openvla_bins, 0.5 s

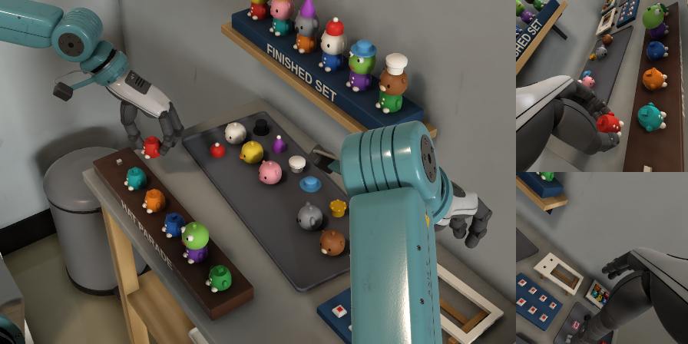R 189 92 773, 0 75 66, 82 -38 43, 96, tips 15 -12 123, 21 106 124, 4 106 125. L -181 -48 1196, 1 75 67, -98 -12 14, 26, tips 15 -26 124, 23 -67 125, 7 -67 125. Base. Camera 832, 0 -75 -66

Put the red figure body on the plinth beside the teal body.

128 128 128 128 128 128 255 128 128 128 128 128 128 128 128 128 83 124 128 128 121 121 30 128 128 128 128 128 128 128 128 128 128 128 128
